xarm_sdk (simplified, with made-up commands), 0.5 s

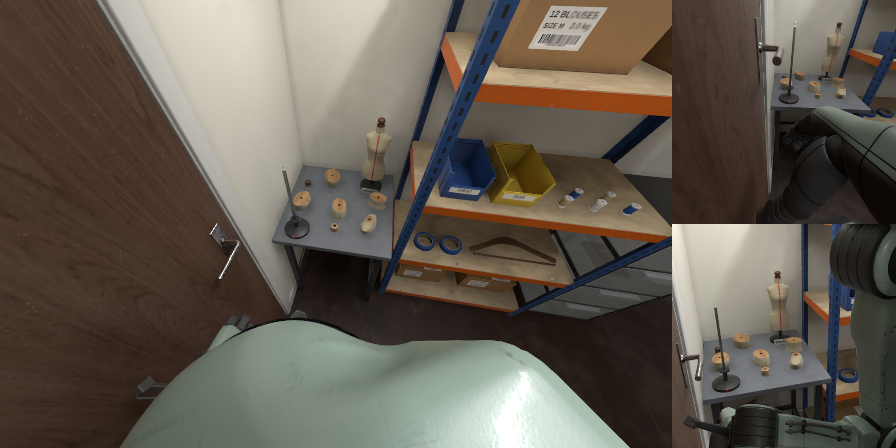R 365 171 172, 44 27 -85, 52 -86 0, 99, tips 19 -3 149, 27 115 150, 5 115 150, -16 116 145. Base. Head -31 52. Camera 94 -39 866, 52 -32 -79, -52 -85 0
arm.set_servo_cartesian([365.3, 171.4, 171.9, -179.8, -31.3, 31.1])
arm.set_gripper_position(730)
arm.move_thumb(19.4, -2.6, 148.7)
arm.move_index(27.2, 115.3, 150.1)
arm.move_middle(5.3, 115.4, 149.8)
arm.move_ring(-16.1, 115.9, 145.4)
base.move(0.0, 0.0, 0.0)
head.move(-31.3, 52.5)

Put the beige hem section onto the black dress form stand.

arm.set_servo_cartesian([365.3, 171.4, 171.8, -179.8, -31.3, 31.1])
arm.set_gripper_position(729)
arm.move_thumb(19.6, -2.6, 148.4)
arm.move_middle(5.3, 115.6, 149.8)
arm.move_ring(-16.2, 116.2, 145.4)
base.move(0.0, 0.0, -11.3)
